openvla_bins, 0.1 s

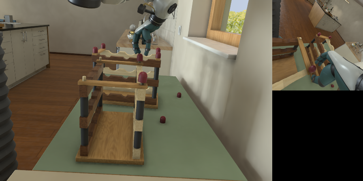R 24 -166 931, -4 94 34, -63 -29 72, 38, tips 15 20 124, 24 74 125, 6 74 125, -10 39 64, -21 39 58. Base. Camera 455, 7 -95 -32

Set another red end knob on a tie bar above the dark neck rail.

139 127 126 129 140 130 103 128 128 128 128 128 128 128 128 128 128 128 128 128 128 129 128 128 128
